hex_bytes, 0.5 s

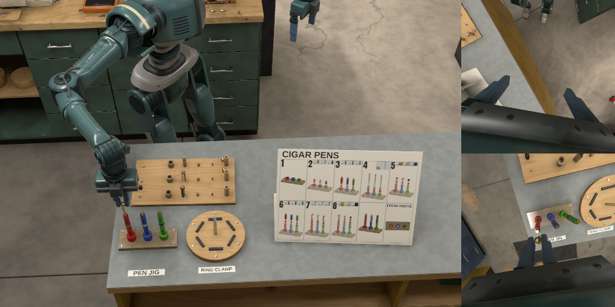R -326 1241 955, 0 100 0, 100 0 4, 14. L 225 1066 1539, 0 100 0, 58 0 81, 110. Base. Camera 1441, -1 74 68, 100 1 0

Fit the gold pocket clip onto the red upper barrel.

7FA7E690C7D075B81DE57800800800800800800000800800800
